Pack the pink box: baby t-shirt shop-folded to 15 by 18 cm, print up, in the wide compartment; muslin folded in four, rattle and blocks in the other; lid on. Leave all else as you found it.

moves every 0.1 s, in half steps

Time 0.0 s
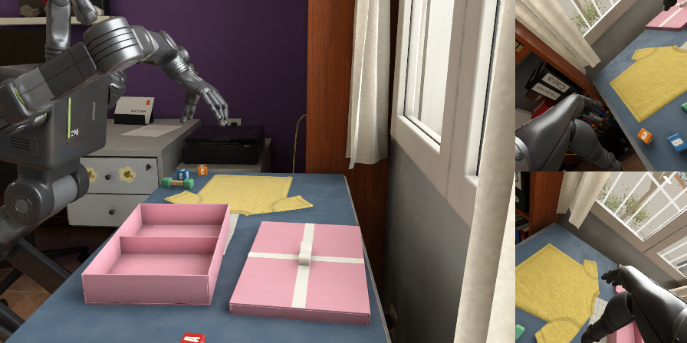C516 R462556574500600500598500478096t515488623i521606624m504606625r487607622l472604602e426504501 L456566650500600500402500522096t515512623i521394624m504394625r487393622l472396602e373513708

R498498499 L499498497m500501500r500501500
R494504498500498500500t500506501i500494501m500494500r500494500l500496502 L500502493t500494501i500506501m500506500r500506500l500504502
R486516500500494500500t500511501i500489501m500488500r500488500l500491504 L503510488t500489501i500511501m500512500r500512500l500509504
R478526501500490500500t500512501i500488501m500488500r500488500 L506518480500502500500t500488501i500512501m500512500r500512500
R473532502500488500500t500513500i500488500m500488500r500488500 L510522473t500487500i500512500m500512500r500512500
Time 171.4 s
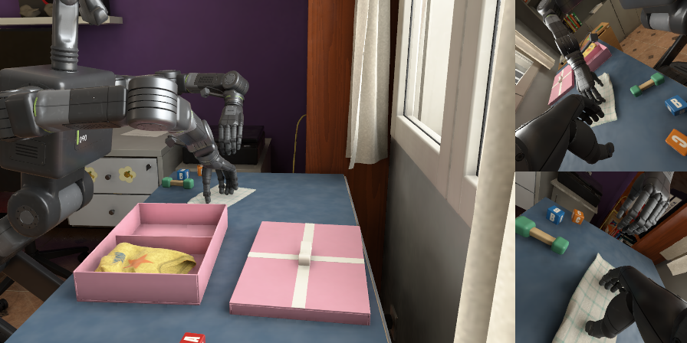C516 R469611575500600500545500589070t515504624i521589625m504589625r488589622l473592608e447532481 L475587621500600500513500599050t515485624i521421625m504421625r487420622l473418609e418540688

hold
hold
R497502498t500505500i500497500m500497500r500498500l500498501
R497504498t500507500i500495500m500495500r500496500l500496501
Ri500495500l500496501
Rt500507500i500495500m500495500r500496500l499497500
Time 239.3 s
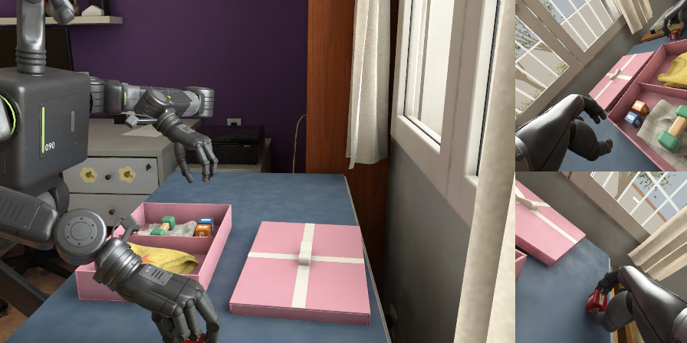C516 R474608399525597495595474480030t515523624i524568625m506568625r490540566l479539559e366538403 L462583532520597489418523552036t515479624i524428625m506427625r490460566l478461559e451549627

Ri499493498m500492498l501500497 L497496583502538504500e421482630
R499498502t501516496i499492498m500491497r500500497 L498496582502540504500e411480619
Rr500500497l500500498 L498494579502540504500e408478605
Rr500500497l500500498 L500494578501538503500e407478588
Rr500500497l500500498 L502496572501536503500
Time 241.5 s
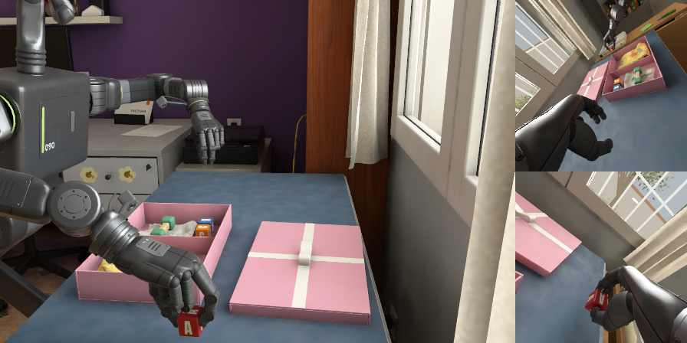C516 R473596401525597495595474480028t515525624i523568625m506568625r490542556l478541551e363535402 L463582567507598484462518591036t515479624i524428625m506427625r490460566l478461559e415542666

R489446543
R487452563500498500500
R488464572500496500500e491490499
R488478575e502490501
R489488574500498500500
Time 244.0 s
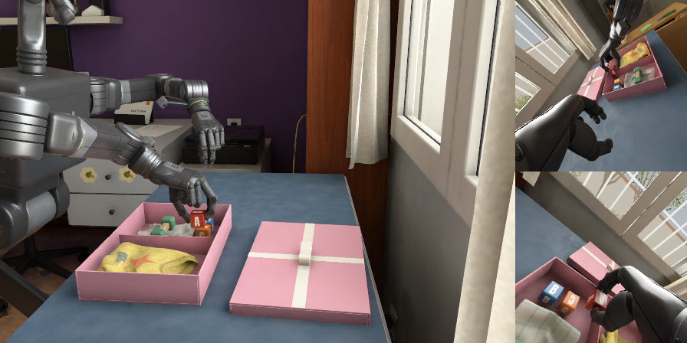C516 R466596492525597497596474491028t515525624i523567625m506568625r490542556l478541551e407531422 L463582567507598484462518591036t515479624i524428625m506427625r490460566l478461559e415542666

R497550505
R498544499
R498538499 L498498499
R498528499
R497518501
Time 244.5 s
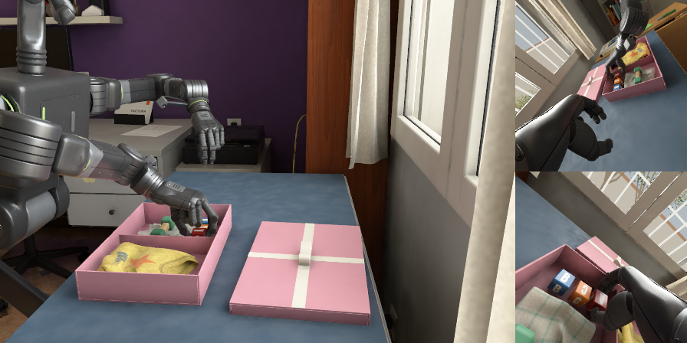C516 R466606493525597497596474491028t515525624i523567625m506568625r490542556l478541551e410539424 L463582567507598484462518591036t515479624i524428625m506427625r490460566l478461559e415542666

R498508499
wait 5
R497498498
hold
hold
hold
Rt500508499i500496499m500495499
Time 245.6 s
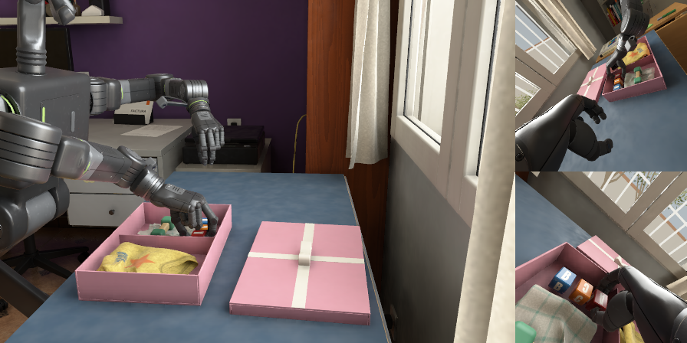C516 R465607492526597497596474491028t515525624i523567625m506568625r490542556l478541551e410540424 L463582567507598484462518591036t515479624i524428625m506427625r490460566l478461559e415542666

R498500499t499500500i500499500m500499500
Rt500499500i500501500m500501500
Rt500499500i500502500m500502500
Rt500499500i500503500m500503500
Rt500499500
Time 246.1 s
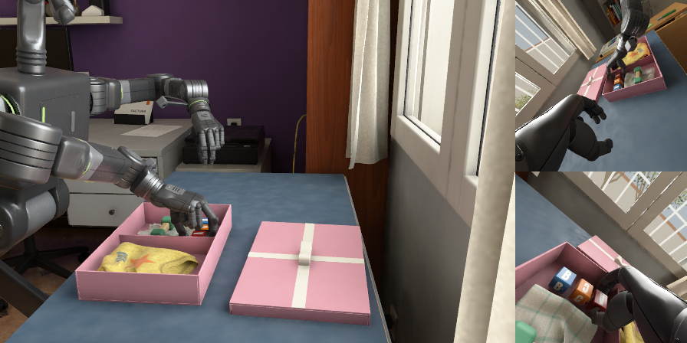C516 R466607492525597497596474491033t515522624i524569625m507570625r490542556l478541551e410540424 L463582567507598484462518591036t515479624i524428625m506427625r490460566l478461559e415542666

hold
Ri500502500m500501500r500498502l500499502
Rm500501500r500498506l500498505
Rm500501500l500499504
hold
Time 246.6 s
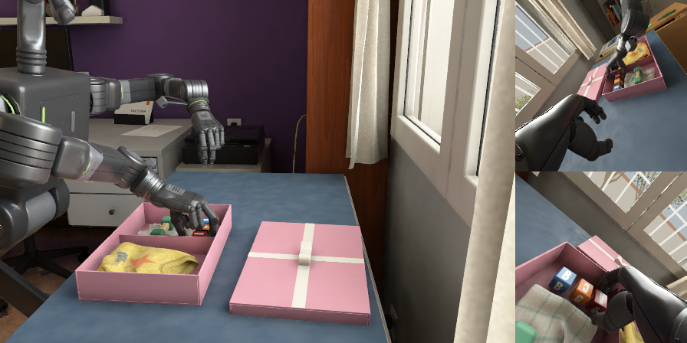C516 R466607492525597497596474491036t515521624i524572625m507572625r490540562l478540555e410540424 L463582567507598484462518591036t515479624i524428625m506427625r490460566l478461559e415542666

Rm500501500r500500502l501500502
R498492499r500500502
R498484499r500500502l500500502
R498474499r500500502l500500502
R497462498r500500502
R496454500r500500502
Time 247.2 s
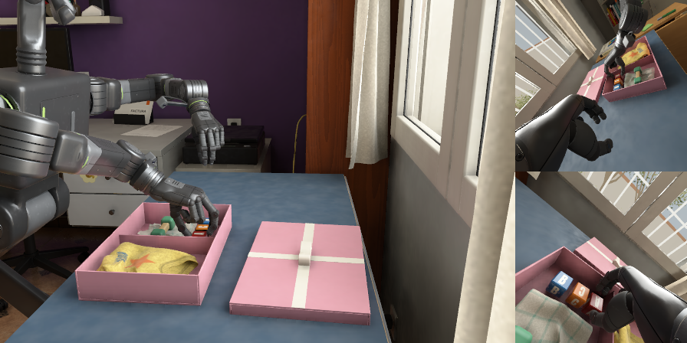C516 R465603492526597497596474491036t515521624i524572625m507573625r490540565l478540558e409537423 L463582567507598484462518591036t515479624i524428625m506427625r490460566l478461559e415542666

R496452500l500500501e494466498
R497446498e492460497
R498436496502502504500
R506432480503504511500
R519430455501504517500
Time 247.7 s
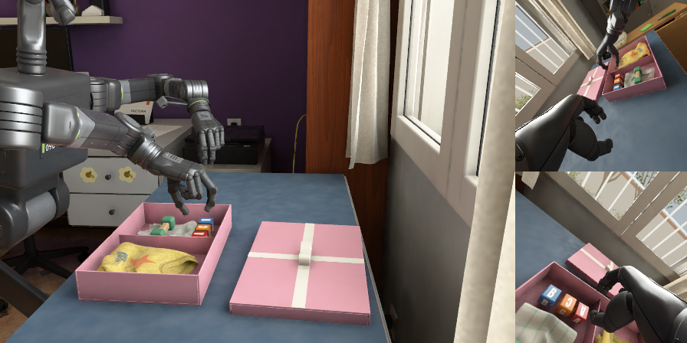C516 R465588491522597498597478489036t515521624i524572625m507573625r490540566l478540559e405527422 L463582567507598484462518591036t515479624i524428625m506427625r490460566l478461559e415542666

R527444439501506517500
R529460435502504515500
R526476440503504511500
R519484451502502508500
R510492469
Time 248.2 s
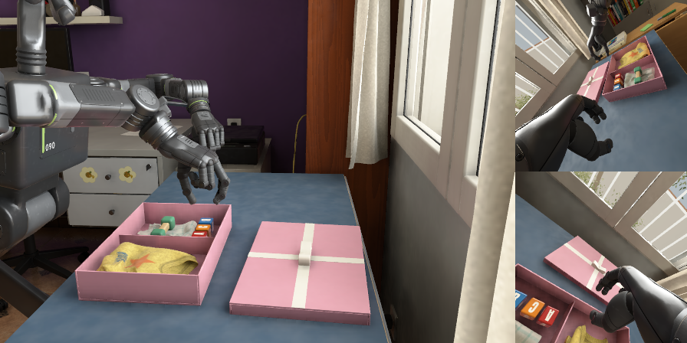C516 R472579476509600499598490486036t515521624i524572625m507573625r490540566l478540559e396522416 L463582567507598484462518591036t515479624i524428625m506427625r490460566l478461559e415542666

hold
R499498497500502500500
hold
hold
R508498498t500497500i500503500m500502500
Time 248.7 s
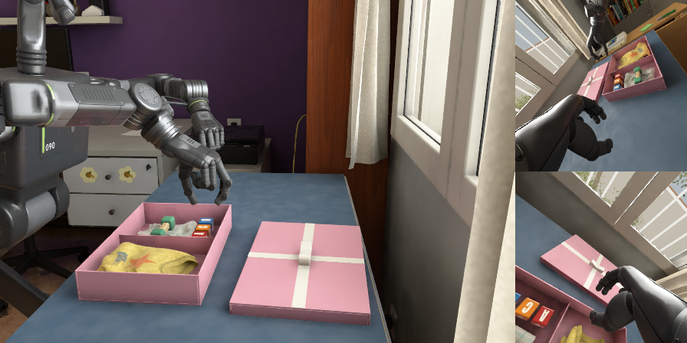C516 R473578474509600499598491485036t515521624i524572625m507573625r490540566l478540559e396522416 L463582567507598484462518591036t515479624i524428625m506427625r490460566l478461559e415542666

R524500496499500502500
R542500493501500503500
R556502493501500503500e529498521
R570506490500502504500e539498529
R580512486501502506500e546502536
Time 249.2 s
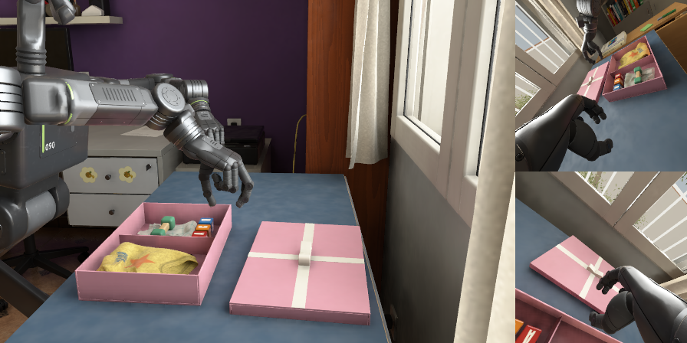C516 R485579473506600499599494484042t515519624i524575625m507575625r490540566l478540559e403521421 L463582567507598484462518591036t515479624i524428625m506427625r490460566l478461559e415541666

R582516486501502506500
R581518485501502506500
R580520486
R580522486501502503500
R581528487
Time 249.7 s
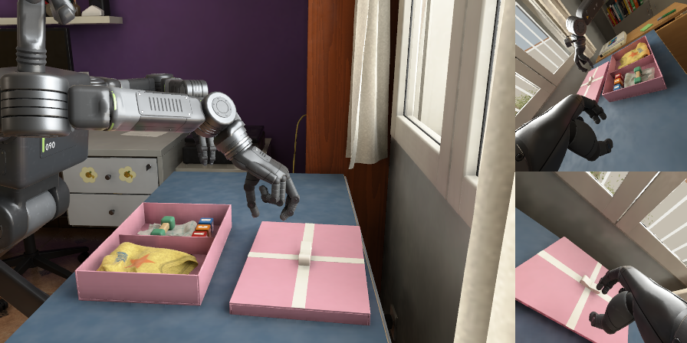C516 R507585469500600500599500483042t515519624i524575625m507575625r490540566l478540559e415526432 L463582567507598484462518591036t515479624i524428625m506427625r490460566l478461559e415542666

R580534486
R565540487
R547540489
R526536493
R512532496
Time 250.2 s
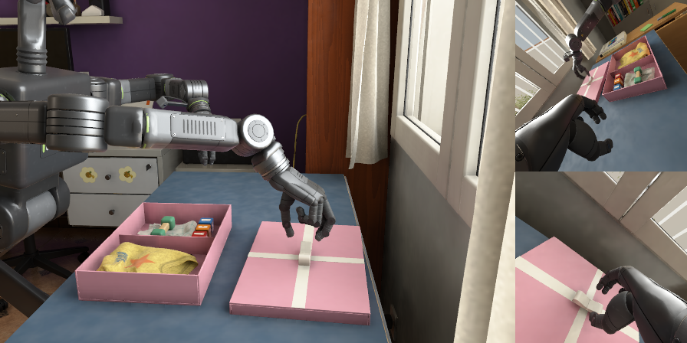C516 R522595467500600500598500483042t515519624i524575625m507575625r490540566l478540559e424535443 L463582567507598484462518591036t515479624i524428625m506427625r490460566l478461559e415541666

R504526498
R501520498
R498510499
R498502499
hold
hold
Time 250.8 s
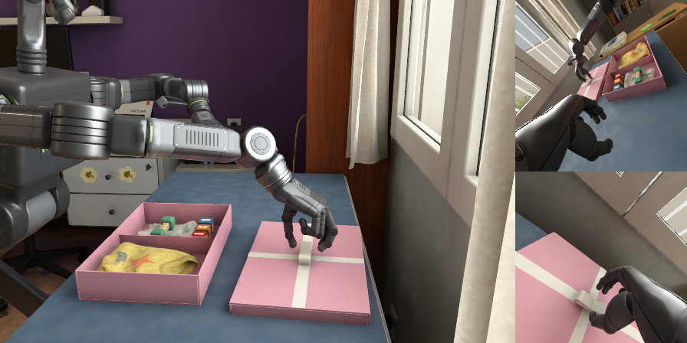C516 R523600466500600500598500483042t515519624i524575625m507575625r490540566l478540559e425538444 L463582567507598484462518591036t515479624i524428625m506427625r490460566l478461559e415541666

R497504498
R496512500
R496516500
R497518501
R498518499
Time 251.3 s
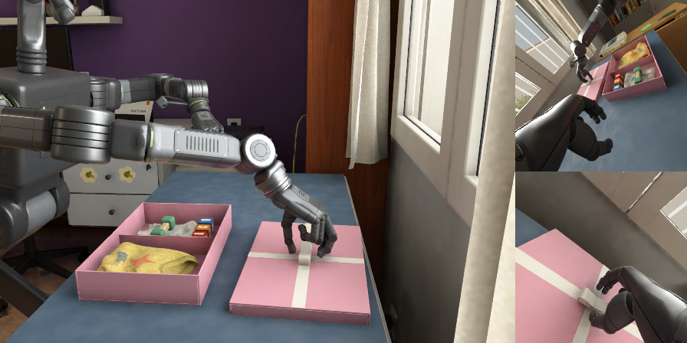C516 R523604467500600500598500483042t515519624i524575625m507575625r490540566l478540559e425539444 L463582567507598484462518591036t515479624i524428625m506427625r490460566l478461559e415541666

R498514499500498500500
R498506499
hold
hold
Rt501505500i500495500m500495500
hold
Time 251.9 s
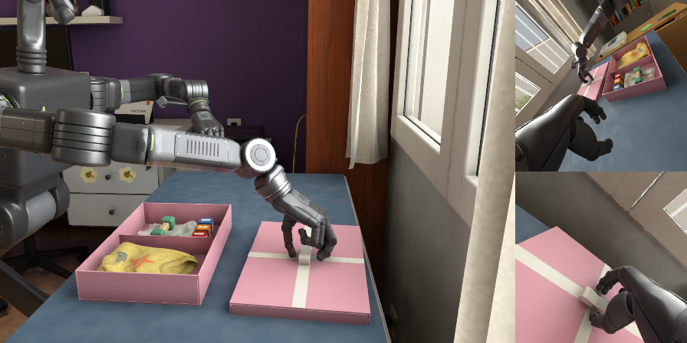C516 R523605467500600500599500483038t515520624i524573625m507573625r490540566l478540559e426540445 L463582567507598484462518591036t515479624i524428625m506427625r490460566l478461559e415541666

Ri500495500m500495500
Rt500505500i500495500m500495500
Ri500495500m500495500
Rt500505500i500495500m500495500
Rt500505500i500495500m500495500
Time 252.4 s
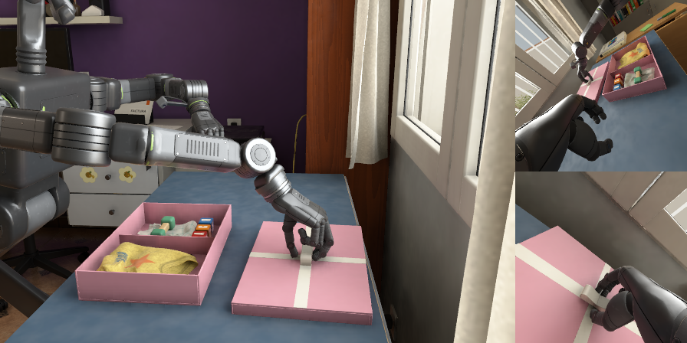C516 R523605467500600500599500483027t515523625i524565625m507565626r490540566l478540559e426540445 L463582567507598484462518591036t515479624i524428625m506427625r490460566l478461559e415542666

Rt500506500i500495500m500495500
R497500498t500506500i500501500m500500499
Rt500506500i500502500
Rt500507500m500501500
Rt500507499
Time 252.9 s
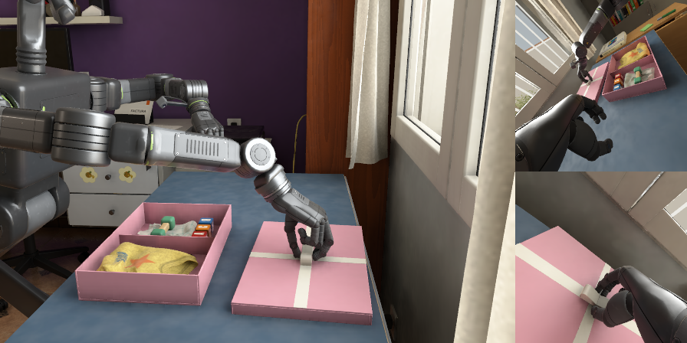C516 R523605467500600500599500484021t515530625i524566626m507566626r490540566l478540559e425540445 L463582567507598484462518591036t515479624i524428625m506427625r490460566l478461559e415542666

Rt500508499
Rt500503499i500498499
Rt501513496i499492498m499493497r500500499l501500499
Rt502524491i498487496m499487494r500500497l501500498
Rt504532487i497484495m499484493l501500497
Rt504531487r500500497
Rt504530487i498484495r500500497l500500498
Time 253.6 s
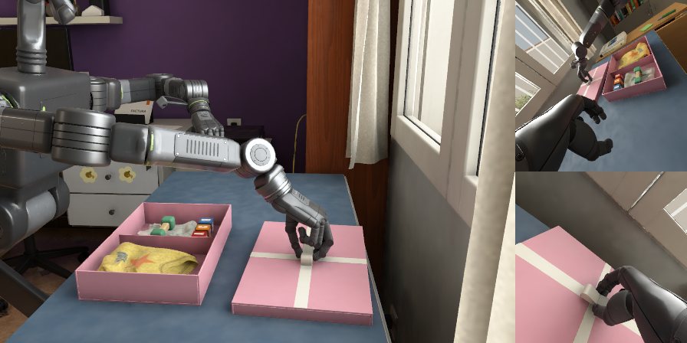C516 R523605467500600500599500484016t515534624i523565625m506565625r490540563l479540556e425540444 L463582567507598484462518591036t515479624i524428625m506427625r490460566l478461559e415542666

Rr500500497l500500498
Rr500500497l500501498
hold
Rr500501497l500501498
hold
hold
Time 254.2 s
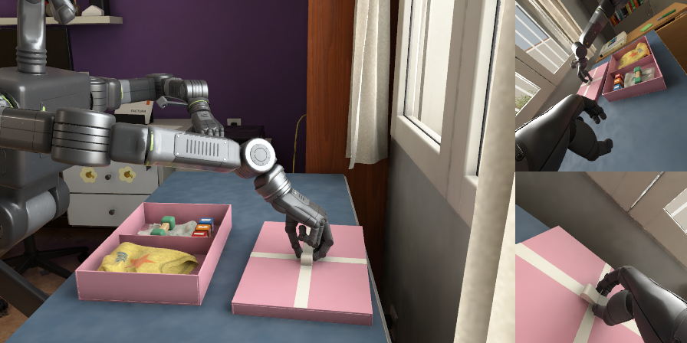C516 R523605467500600500599500484016t515534624i524565625m506565625r490541558l478541553e425540444 L463582567507598484462518591036t515479624i524428625m506427625r490460566l478461559e415541666

Rr500501498l500501498
hold
hold
Rr499502499
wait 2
R498496499
R497494498
R496488500
R496482500
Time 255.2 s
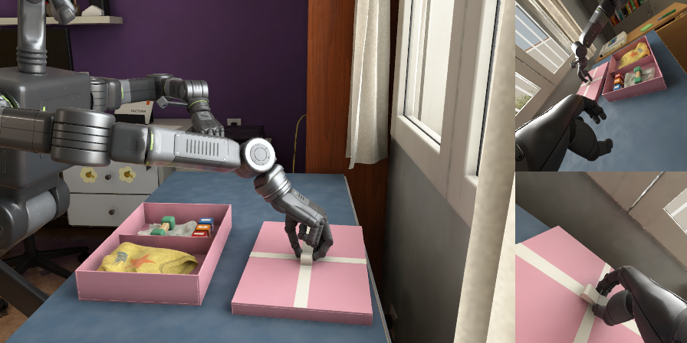C516 R523605467500600500599500484016t515534624i524565625m507565625r490543556l478542551e425540444 L463582567507598484462518591036t515479624i524428625m506427625r490460566l478461559e415542666

R493478500
R490478501
R490478501
R491480499
hold
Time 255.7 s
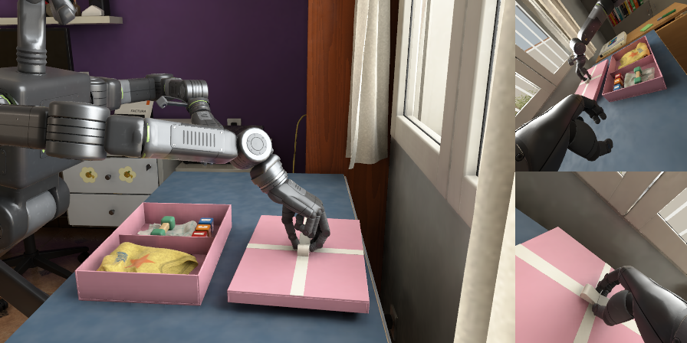C516 R521600467500600500599500483016t515534624i524565625m507565625r490543556l478542551e424537442 L463582567507598484462518591036t515479624i524428625m506427625r490460566l478461559e415541666

hold
R497498501
hold
R497496501
hold
hold
R497496501
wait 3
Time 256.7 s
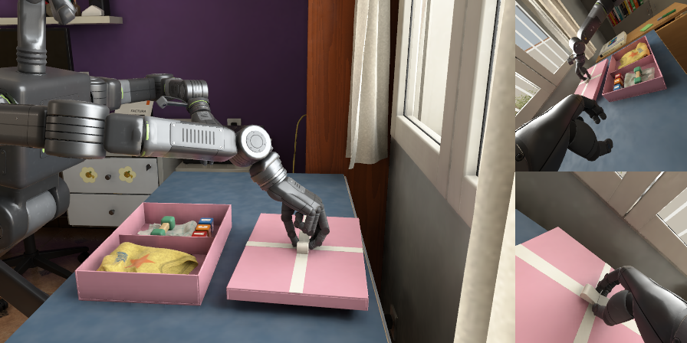C516 R521599467500600500599500484016t515534624i524565625m507565625r490543556l478542551e424537442 L463582567507598484462518591036t515479624i524428625m506427625r490460566l478461559e415541666

R497488498
R494480498
R491468499
R487460501
R482452503
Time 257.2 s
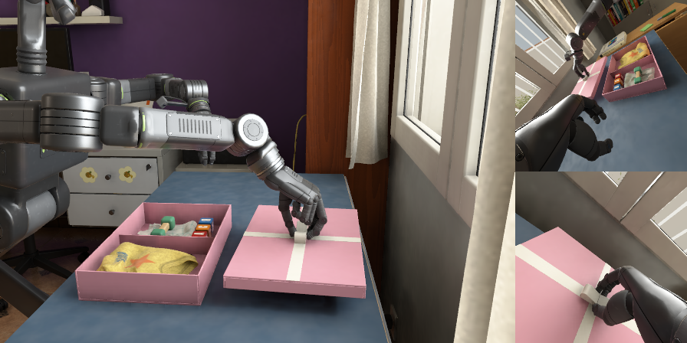C516 R519593468500600500599500484016t515534624i524565625m507565625r490543556l478542551e423533441 L463582567507598484462518591036t515479624i524428625m506427625r490460566l478461559e415541666

R472454504
R461456506500498500500
R452462505502498501500
R444474507503496499500
R441486508e469480466
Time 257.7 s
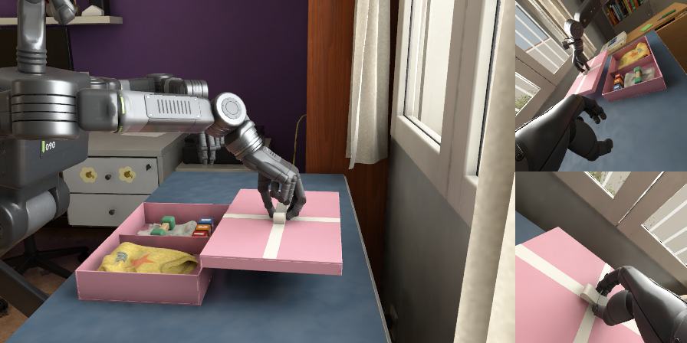C516 R508584470501600500599499485016t515534624i524565625m507565625r490543556l478542551e416527433 L463582567507598484462518591036t515479624i524428625m506427625r490460566l478461559e415541666

R443494509
R444494510500498500500
R443498509
R443498509
R443498509502498501500
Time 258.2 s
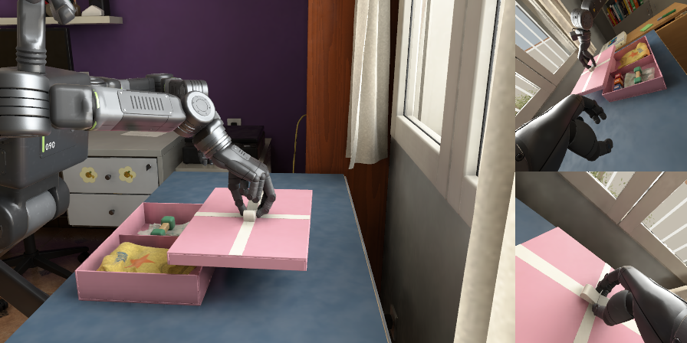C516 R493584472501600500599499486016t515534624i524565625m507565625r490543556l478542551e409524425 L463582567507598484462518591036t515479624i524428625m506427625r490460566l478461559e415541666

R440498509
R440496509500498500500
R441498510500498500500
R440498509t503529487i498484494
R440498509502498501500e475492484
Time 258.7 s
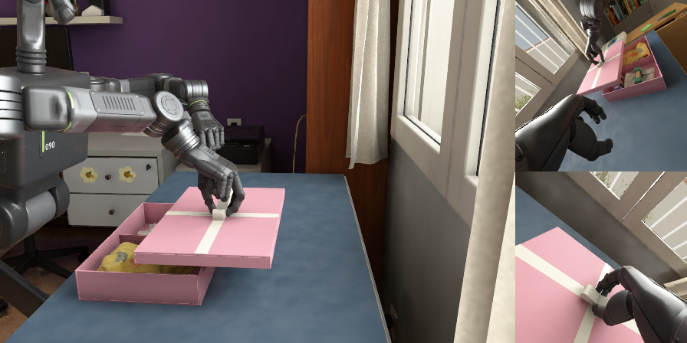C516 R478584475501600501599499488016t515534624i524564625m507565625r490543556l478542551e401524419 L463582567507598484462518591036t515479624i524428625m506427625r490460566l478461559e415541666

R439498511
R440498512500498500500
R440498512500498500500
R441498510
R441500510
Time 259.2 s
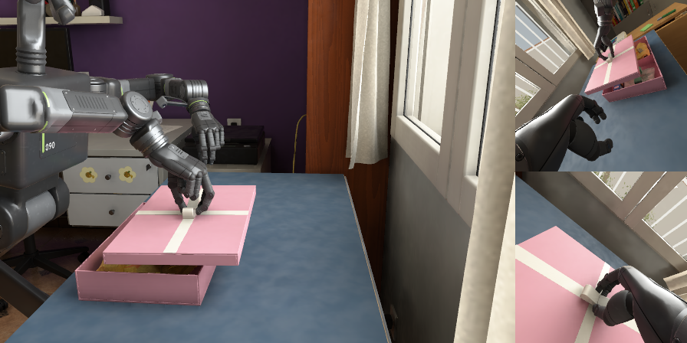C516 R463584478502600501599499489016t514533624i524564625m507565625r490543556l478542551e394523415 L463582567507598484462518591036t515479624i524428625m506427625r490460566l478461559e415542666

R444502510500498500500
R447504509
R454506506
R464506505
R471506505
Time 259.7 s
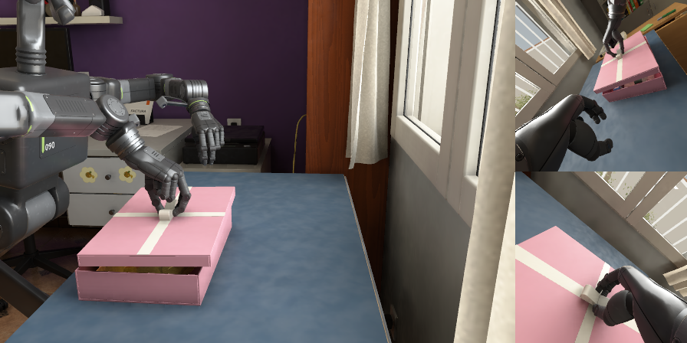C516 R451586480502600501599498490016t514533624i524564625m507565625r490543556l478542551e390524412 L463582567507598484462518591036t515479624i524428625m506427625r490460566l478461559e415542665

R478504505
R486502503
R492500502
Re498492499
hold
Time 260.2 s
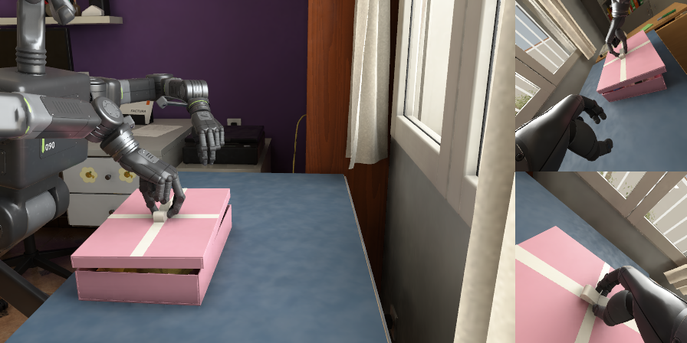C516 R449587481501600501600499490016t514533624i524564625m507565625r490543556l478542551e390525412 L463582567507598484462518591036t515479624i524428625m506427625r490460566l478461559e415542665

hold
R498498499
R498500499499502502500
R498502499
R500504500500502500500
R500504500500502500500
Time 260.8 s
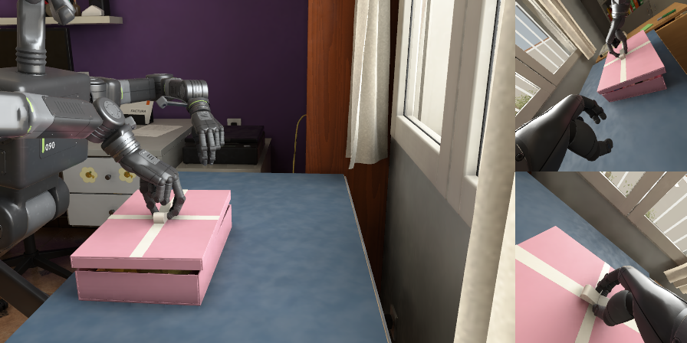C516 R449588481501600501599499489016t514533624i524564625m507565625r490543556l478542551e390524412 L463582567507598484462518591036t515479624i524428625m506427625r490460566l478461559e415542665

R500502500500504500500
R498502499
R498502499499502502500
hold
hold
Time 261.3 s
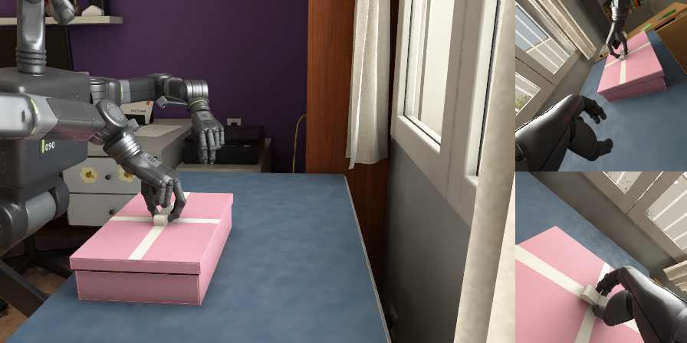C516 R449589481500600500599500487016t514533624i524564625m507565625r490543556l478542551e392525413 L463582567507598484462518591036t515479624i524428625m506427625r490460566l478461559e415542665

hold
R497498501t505530487
R497500501
R497504501
R497504501
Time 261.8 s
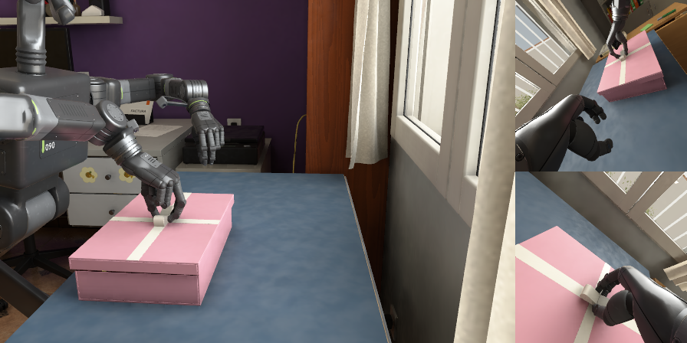C516 R449590481500600500599500487016t515533624i524564625m507565625r490543556l478542551e392525413 L463582567507598484462518591036t515479624i524428625m506427625r490460566l478461559e415542665

R498504499
R498502499
R498502499
R498506499
R498508499
R497510498
R497512498500500500500
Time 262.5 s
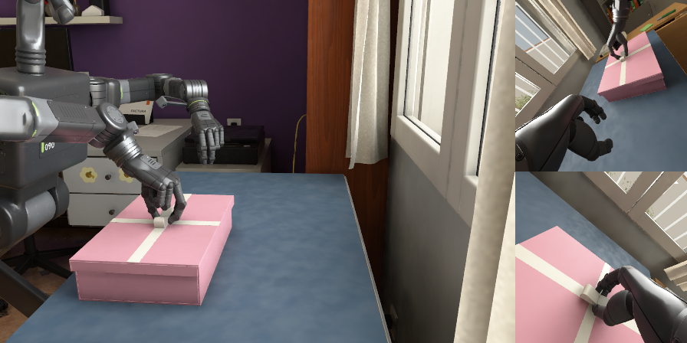C516 R449590481500600500599500487016t515534624i524564625m507565625r490543556l478542551e392525413 L462582567507598484462518591036t515479624i524428625m506427625r490460566l478461559e415542665

R498514499
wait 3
R497508498
R497504498
R497500498
R497496498
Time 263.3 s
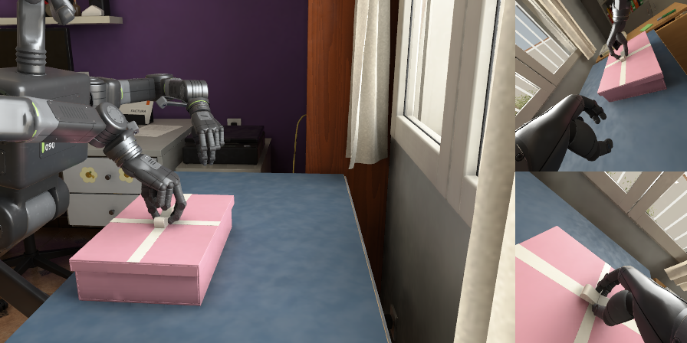C516 R449590481500600501599500487016t515534624i524564625m507565625r490543556l478542551e392525413 L463582567507598484462518591036t515479624i524428625m506427625r490460566l478461559e415542665

R498494499
R498494499
hold
hold
R497496501
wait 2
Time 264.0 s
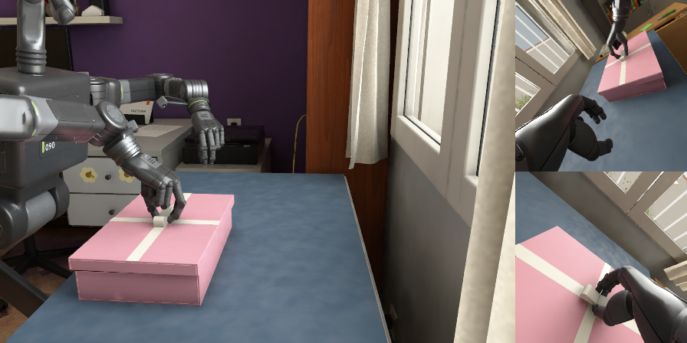C516 R449590481500600500599500487016t515533624i524564625m507565625r490543556l478542551e392525413 L463582567507598484462518591036t515479624i524428625m506427625r490460566l478461559e415542666

hold
R498498499500498500500
hold
R499498497501498498500
hold
hold
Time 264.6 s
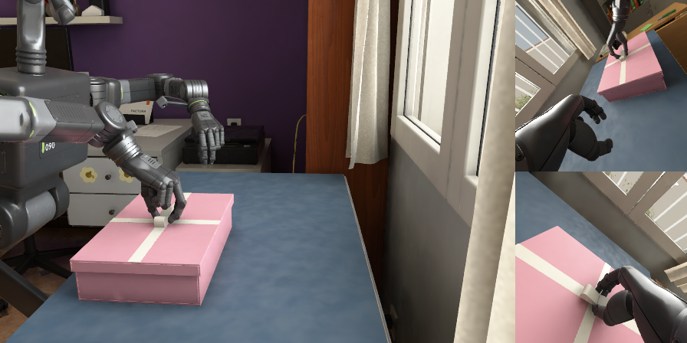C516 R449590481500600501599500488016t515533624i524564625m507565625r490543556l478542551e391526412 L463582567507598484462518591036t515479624i524428625m506427625r490460566l478461559e415542665

R497498501498498499500
hold
hold
hold
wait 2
R497498498
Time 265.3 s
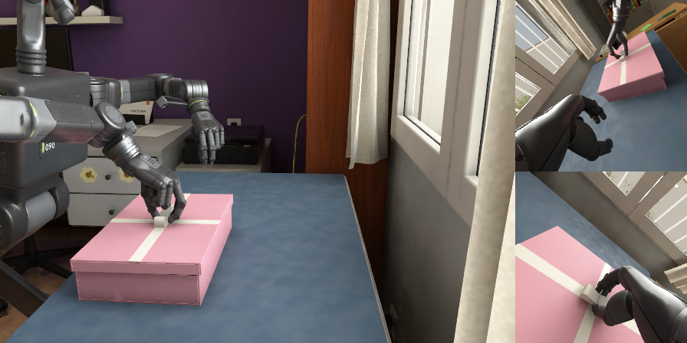C516 R449590481501600500599499489016t515533624i524564625m507565625r490543556l478542551e391526412 L463582567507598484462518591036t515479624i524428625m506427625r490460566l478461559e415542665

hold
R498500499
hold
R497502501
hold
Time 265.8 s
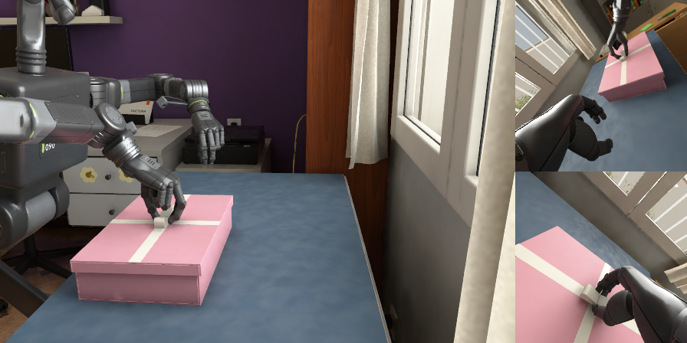C516 R449591481501600500599499489016t515533624i524564625m507565625r490543556l478542551e391526412 L463582567507598484462518591036t515479624i524428625m506427625r490460566l478461559e415542665

R498500499
R498500499
hold
R497500501
hold
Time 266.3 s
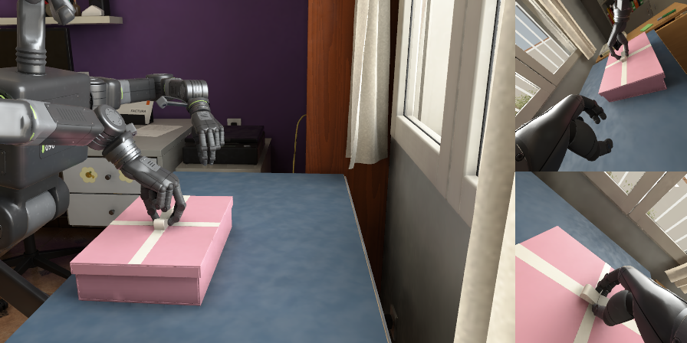C516 R449591481501600500599499489016t515533624i524564625m507565625r490543556l478542551e391526412 L463582567507598484462518591036t515479624i524428625m506427625r490460566l478461559e415542665

hold
hold
R498500499
R498502499
R498504499
R498506499
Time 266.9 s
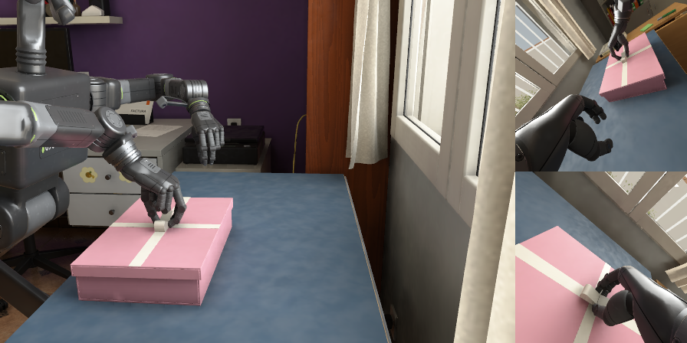C516 R449592480501600500599499489016t515533624i524564625m507565625r490543556l478542551e391527412 L463582567507598484462518591036t515479624i524428625m506427625r490460566l478461559e415542665

R497506501
R497506501
R498504499
R498504499
R498504499
